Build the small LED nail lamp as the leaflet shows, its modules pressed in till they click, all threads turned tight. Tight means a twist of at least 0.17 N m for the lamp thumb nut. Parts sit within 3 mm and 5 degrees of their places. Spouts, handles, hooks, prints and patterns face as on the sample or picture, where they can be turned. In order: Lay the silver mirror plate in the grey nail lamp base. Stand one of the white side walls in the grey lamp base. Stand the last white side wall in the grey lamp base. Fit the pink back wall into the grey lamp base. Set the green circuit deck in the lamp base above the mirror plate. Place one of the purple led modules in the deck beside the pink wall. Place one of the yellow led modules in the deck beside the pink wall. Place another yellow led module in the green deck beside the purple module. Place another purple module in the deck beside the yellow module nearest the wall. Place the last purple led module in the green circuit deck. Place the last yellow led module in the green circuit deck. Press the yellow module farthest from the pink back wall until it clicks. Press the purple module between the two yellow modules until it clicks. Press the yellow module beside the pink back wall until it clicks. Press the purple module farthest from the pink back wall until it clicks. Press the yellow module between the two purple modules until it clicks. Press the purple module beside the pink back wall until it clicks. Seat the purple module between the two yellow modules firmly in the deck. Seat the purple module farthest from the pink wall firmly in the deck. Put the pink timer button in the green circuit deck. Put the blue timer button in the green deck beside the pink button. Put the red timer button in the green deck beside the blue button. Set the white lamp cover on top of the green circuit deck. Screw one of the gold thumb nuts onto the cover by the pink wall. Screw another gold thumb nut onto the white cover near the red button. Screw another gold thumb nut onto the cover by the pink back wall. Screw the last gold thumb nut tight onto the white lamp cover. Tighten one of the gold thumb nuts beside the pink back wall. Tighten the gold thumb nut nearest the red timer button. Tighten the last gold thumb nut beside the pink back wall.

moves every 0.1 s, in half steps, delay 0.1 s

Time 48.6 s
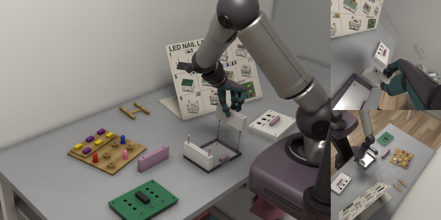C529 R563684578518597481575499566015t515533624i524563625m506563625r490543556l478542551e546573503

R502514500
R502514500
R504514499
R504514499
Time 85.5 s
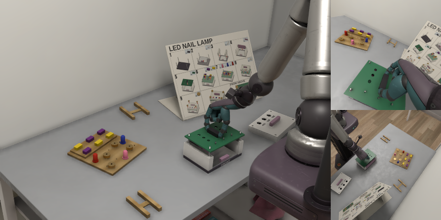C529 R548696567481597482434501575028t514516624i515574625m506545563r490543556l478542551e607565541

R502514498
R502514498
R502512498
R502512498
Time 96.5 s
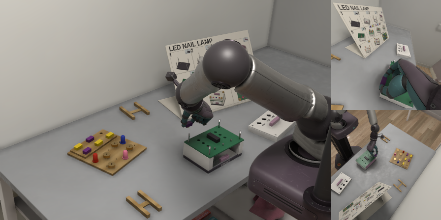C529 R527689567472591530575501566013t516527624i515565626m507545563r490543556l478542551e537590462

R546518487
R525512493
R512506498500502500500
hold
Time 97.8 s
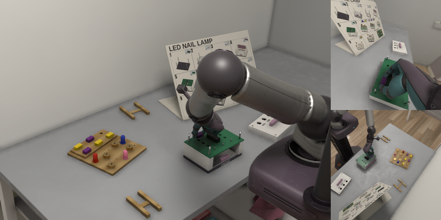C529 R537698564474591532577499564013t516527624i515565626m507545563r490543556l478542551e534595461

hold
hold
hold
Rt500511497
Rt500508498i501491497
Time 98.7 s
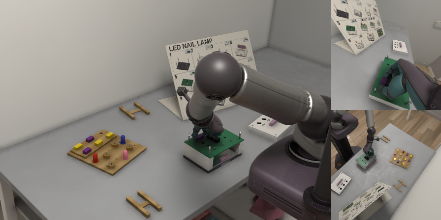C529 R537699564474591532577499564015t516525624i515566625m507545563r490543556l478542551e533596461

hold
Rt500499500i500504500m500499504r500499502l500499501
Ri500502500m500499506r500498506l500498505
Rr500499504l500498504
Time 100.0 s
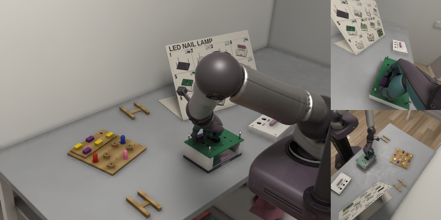C529 R537699564474591532577499564021t515522624i515572625m506544574r490540565l479539560e533596461

R477446507498496500500
R450458514496494499500
R417474523495490497500
R392490530495488495500e481506537
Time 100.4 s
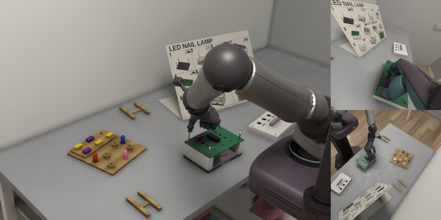C529 R532691565474592530576500565023t515521624i515573625m506544574r490540566l479539560e537591461

R375504536493486493500e469520547
R367512537493486493500e462530555
R365518538493486493500
R364522536493486493500
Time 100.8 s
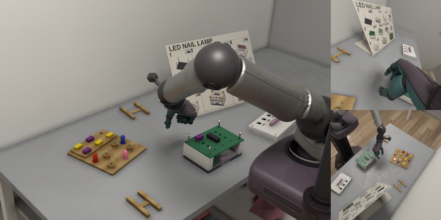C529 R512692571476594525571500571023t515521624i515573625m506544574r490540566l479539560e533593467

R364526536493484493500
R364530536493484493500
R366532535493484493500
R366534535493484493500
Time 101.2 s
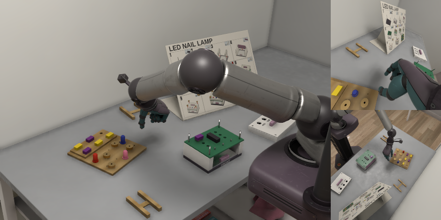C529 R490696577478596519565500576023t515521624i515573625m506544574r490540566l479539560e526601477

R368536535494486493500
R376538531495486495500
R391540528495488495500
R415538521495490497500
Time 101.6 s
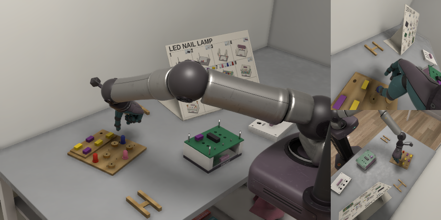C529 R469703582481597514559499581023t515521624i515573625m506544574r490540566l479539560e520614490

R440534514498492498500
R463526509
R482516504
hold
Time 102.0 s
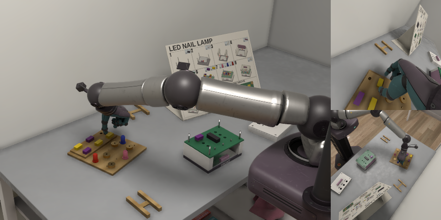C529 R459708584483598512556500583023t515521624i515573625m506544574r490540566l479539560e518625500

hold
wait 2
R502506500
R502516500
R502524500
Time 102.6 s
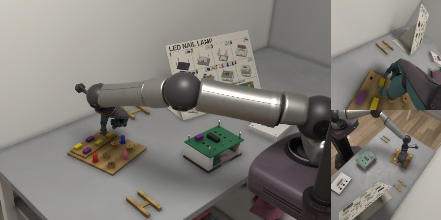C529 R458709585482598512555500583023t515521624i515573625m506544574r490540566l479539560e518626501

R502526502498500500500
R502518502
hold
R502502500500500500500
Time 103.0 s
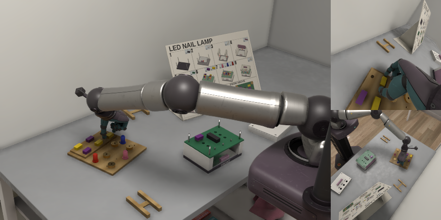C529 R458713585482598511555500583023t515521624i515573625m506544574r490540566l479539560e518629502

Rt500505500i500495500
hold
Ri500495500
Rt500503500i500495500
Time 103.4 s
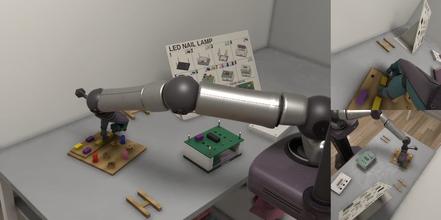C529 R458714585482598511555500583018t516524624i515570626m506544574r490540566l479539560e518629502

Rt500503500i500495500
Ri500495500
Rt500499500i500498499
Rt500504499i501494498m500500499r500500499l500500499
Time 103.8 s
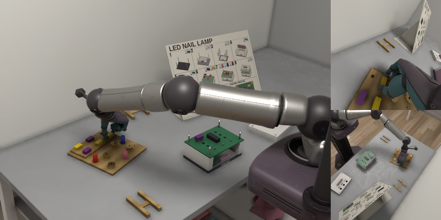C529 R458714585482598511555500583014t516526624i515566626m506544574r490540566l479539560e518629502

Rt500509498i501489497m500500497r500500497l500500497
Rt501512497i502488497l501500497
Rm500500497r500500497
Ri502488497m500500497r500500497l501501498
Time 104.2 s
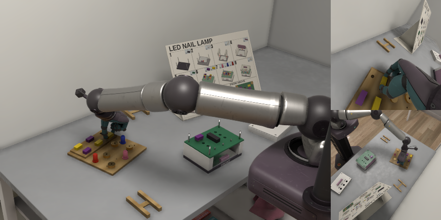C529 R458714585482598511555500583012t515527624i516565625m506544572r490540563l479539557e518629502

Rm500500497l501500498
Rm500500497r500500497l500500498
Rm500500497r500500497l500500498
hold
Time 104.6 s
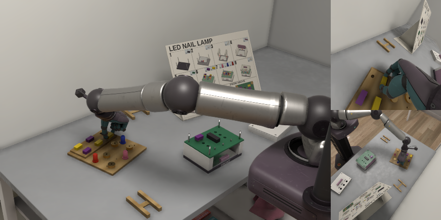C529 R458714585482598511555500583012t516527624i516565626m506544568r491540560l479540555e518629502

Rm500500497r500501497l500501498
R504494499
R502486500m500500497l500501498
R508472498
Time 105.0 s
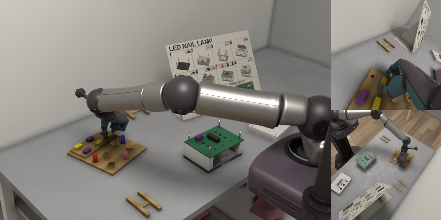C529 R458714585482598511555500583012t516527624i516565626m506544565r491541557l479541552e518629502

R516458499m500501498r499501499l500501499
R540448498500504500500
R573444498500506500500
R603446494500510500500r500502499
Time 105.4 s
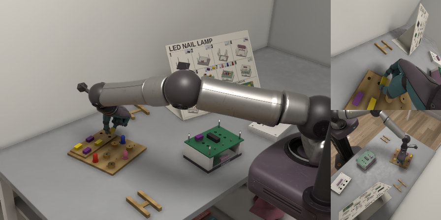C529 R461707585482598511556500583013t516527624i516565625m506545563r490542556l478542551e518624500

R627450493500512500500
R639456490500514500500
R645462491500514500500
R649464490500514498500
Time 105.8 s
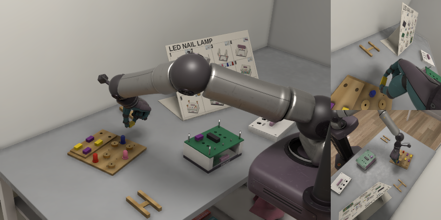C529 R477700584482598512560501580013t516527624i516565625m506545562r490543556l478542551e521610491

R651468490500514498500
R651470490500514498500
R651472490500514500500
R649474490500514500500
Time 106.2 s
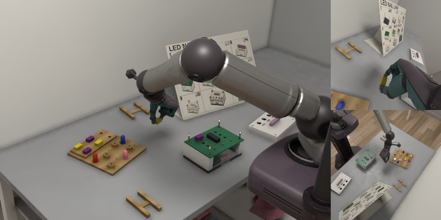C529 R504694582484598514567500575013t516527624i516565625m506545562r490543556l478542551e527598485

R649476490500514500500
R649480490500514500500
R651484492500514500500
R643488492500512500500
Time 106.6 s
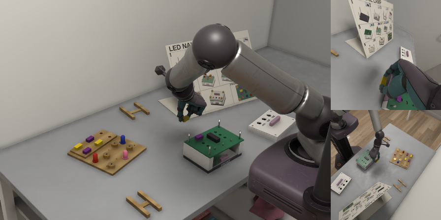C529 R528691580485598515572501569013t516527624i516565625m506545562r490543556l478542551e532588483

R629494492500512498500
R605500493500510498500
R578510494t502511498i501488497
R550512496500504500500
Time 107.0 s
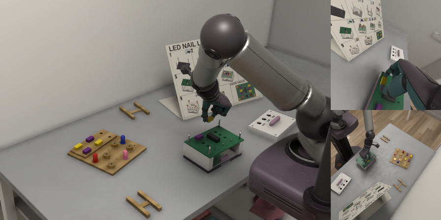C529 R547690579486598516576501565013t516527624i516565625m506545562r490543556l478542551e536583484

R528510498
R512504500500502500500
hold
hold
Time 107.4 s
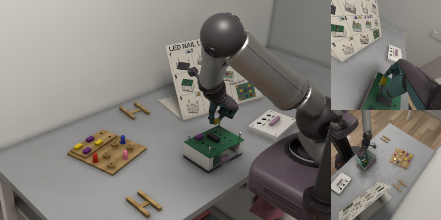C529 R552692579486598516577501564013t517527624i515565626m506545562r490543556l478542551e536583485

hold
R504514499500498500500
R504530501500496498500
R504538501
R502534502
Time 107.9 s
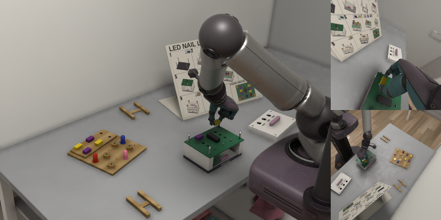C529 R552694579487598516577500564013t517527624i515565626m506545562r490543556l478542551e535584486

R504526499
R502520500
hold
hold
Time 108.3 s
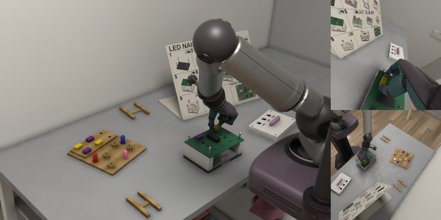C529 R552699579487598516576500565013t517527624i515565626m506545562r490543556l478542551e533587488

Rt500512497
hold
hold
Rt500506499i501494499
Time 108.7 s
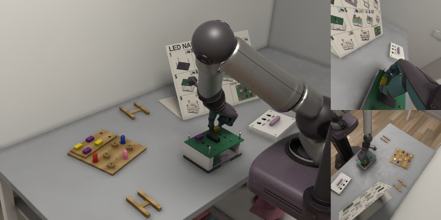C529 R552699579487598516576500565013t516527624i515565626m506545562r490543556l478542551e532588488

Rt501500500i500499500
Rt501498500i500502500
Rt500496500i500504500
Rt500495500i500504500
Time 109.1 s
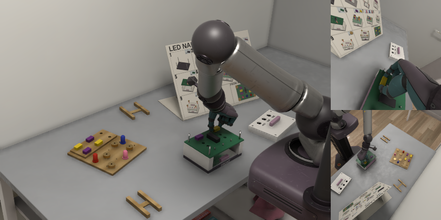C529 R552699579487598516576500565014t516526625i515566626m506545562r490543556l478542551e532588488

Rt500497500i500505500m500500501
Rt499499500i500503500m500499505r500499502l500500503
Rm500498507r500498506l501498505
Rm500498508r500498504l500499503
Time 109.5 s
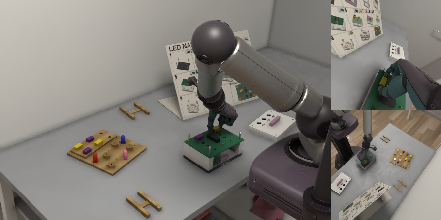C529 R552699579487598516576500565021t516522624i515571626m506545564r490543556l478542552e532588488

Rm500500506r500498506l501498505
Rm500501505r500499505
Rm500500502
Rm500500502l500500502
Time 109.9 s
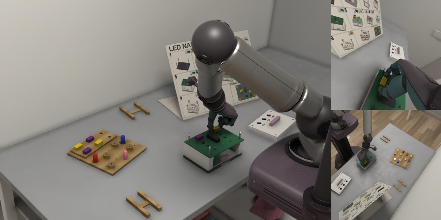C529 R552699579487598516576500565021t516522624i515572626m506543572r490540563l479539558e532588488

Rr500500502
R504496499t500499500i500501500r500500501
R504478499
R500458500
R487448498500498500500
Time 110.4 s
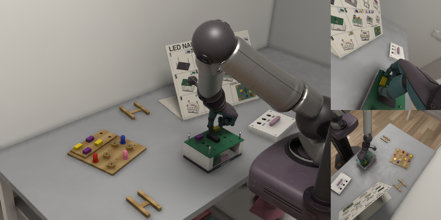C529 R552699579487598516576500565021t515521624i515573626m506543574r490540566l479539560e533587488

R469450496
R438464494500494500500
R409478492500492500500
R386494490500490500500
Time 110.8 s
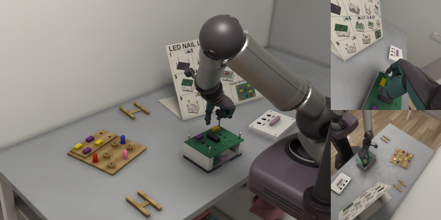C529 R548691579487598515575500566022t515521624i515573626m506543574r490540566l479539560e536583483

R373504487500488500500
R367510486500488500500
R365514487500488502500
R365518487498488502500
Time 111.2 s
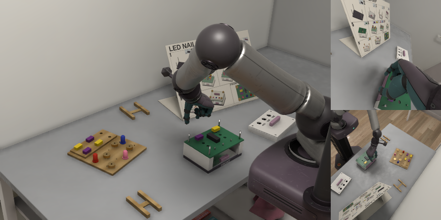C529 R528691577486598515571499570022t515521624i515573626m506543574r490540566l479539560e533588479

R365520488498488502500
R365520488498488502500
R365522488500488502500
R367524486500488502500
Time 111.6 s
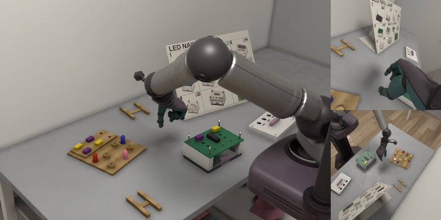C529 R509694575485598514567500574022t515521624i515573626m506543574r490540566l479539560e529595479

R367526486500488500500
R367526486500488500500
R367528488500488502500
R369532488500488502500
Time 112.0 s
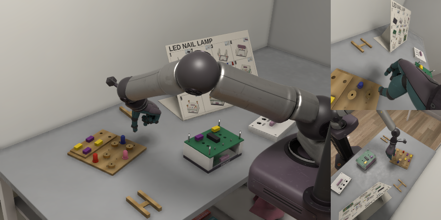C529 R484698573484598513562500579022t515521624i515573626m506543574r490540566l479539560e524605481

R375534488500488502500
R388534490500490502500
R406534490500490502500
R431532491
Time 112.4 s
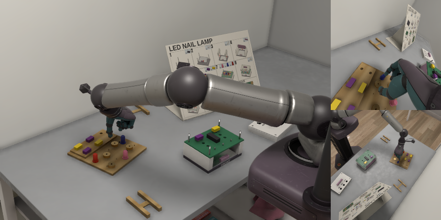C529 R465703572484598512557500582022t515521624i515573626m506543574r490540566l479539560e519618487

R454528495
R475518497
hold
R498502498498498500500
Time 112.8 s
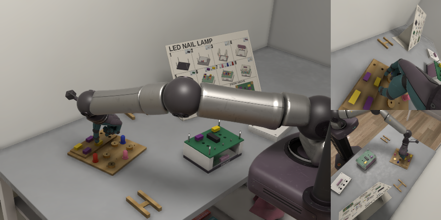C529 R453708571483598512554500584022t515521624i515573626m506543574r490540566l479539560e517626492

hold
hold
hold
R493506507
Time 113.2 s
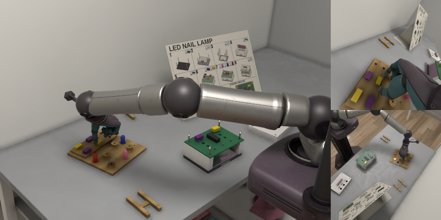C529 R452709570483598511554500584022t515521624i515573626m506543574r490540566l479539560e517627493

R486516511
R486526511
R491528506
R498518502
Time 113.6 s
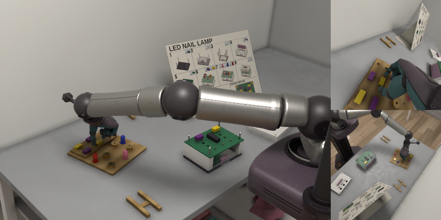C529 R450712572483598511554500584022t515521624i515573626m506543574r490540566l479539560e517630496

R502510500
hold
Rt500505500i500493499
hold
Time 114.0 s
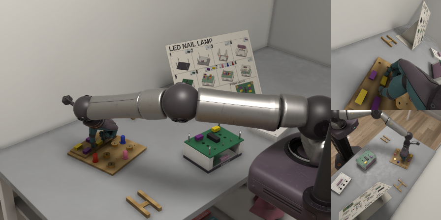C529 R450714572483598511554500584022t515521624i515573626m506543574r490540566l479539560e517632497

Rt500505500
Rt500504500i500496500
Rt500504500i500501500
Rt500501500i500499500
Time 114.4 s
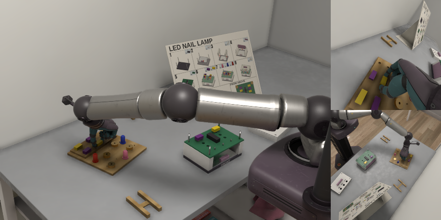C529 R450714572483598511554500584014t516526625i515567626m506543574r490540566l479539560e517632497

Rt500505499i501495499m500500499r500500499l500500499
Rt500508497i501489497m500500497r500500497l500500497
Rt500511497i501487497l501500497
Rm500500497r500500497
Rt501512497m500500497r500500497l501501498
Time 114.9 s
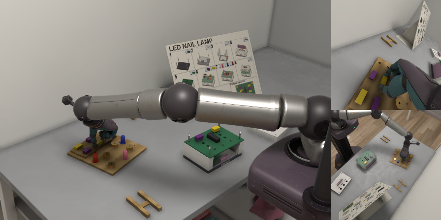C529 R450714572483598511554500584012t515528624i515566625m507543573r490540564l478539558e517632497

Rm500500497l501501498
Rm500500497r500500497l500500498
Rm500500497r500500497l500500498
hold
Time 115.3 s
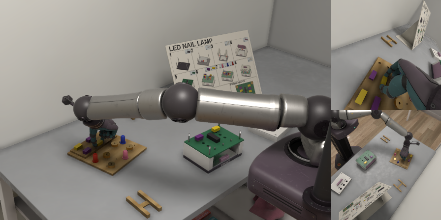C529 R450714572483598511554500584012t515528624i515566625m507543568r490540560l479540555e517632497

R502494500m500500497r500501497l500501498
R502486500
R508472500
R518456498m500501498r499501499l500501499
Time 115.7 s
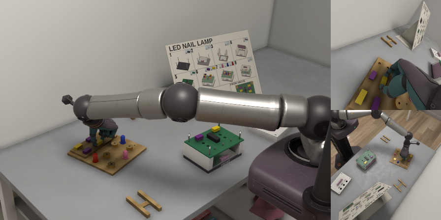C529 R450713572483598511554500584012t515528624i515566625m507544565r491541557l479541552e517632497

R540444496500504500500
R570436492500508500500
R600434488500510500500m500501499r500502499l500500499
R624436485500512500500
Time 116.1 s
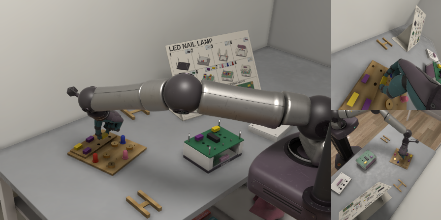C529 R456705571483598511556501583012t515528624i515566625m507545563r490542556l478542552e518623492

R637442482500514500500
R644446483500514500500
R647452482500514498500
R649454482500514498500
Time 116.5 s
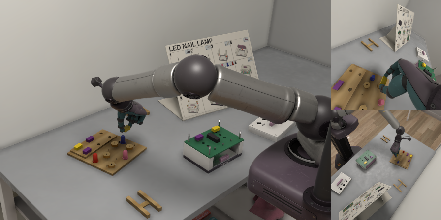C529 R474696569483598512561501580013t515528624i515566625m507545563r490543556l478542551e523606481

R649458482500516498500
R649462480500516500500
R649466482500516500500
R651472482500516500500
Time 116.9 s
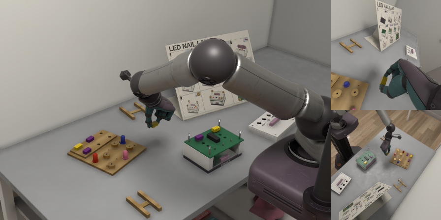C529 R501689566484598514567501574013t515528624i515566625m507545563r490543556l478542551e531593473

R651478482500516498500
R651488482500516498500
R639502482500514498500
R623520483500512498500
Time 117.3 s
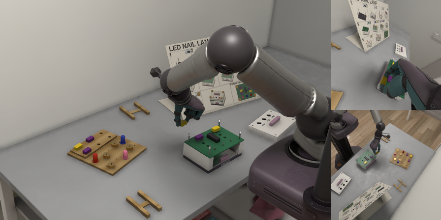C529 R525685563485598515574501568013t515528624i515566625m507545563r490543556l478542551e539584468

R593534487500510500500
R562542492
R534536495
R516522499
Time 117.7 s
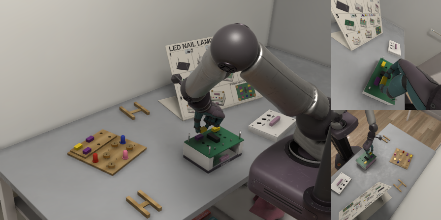C529 R539691561486598515577501564013t515528624i515566625m507545563r490543556l478542551e541583467

hold
hold
hold
R502500500t500511497i502488496
hold
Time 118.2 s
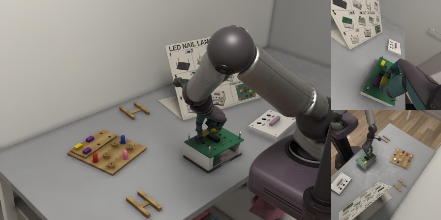C529 R540693561486598516577501564013t515528624i515566625m507545563r490543556l478542551e539584468

hold
R502500500
hold
hold
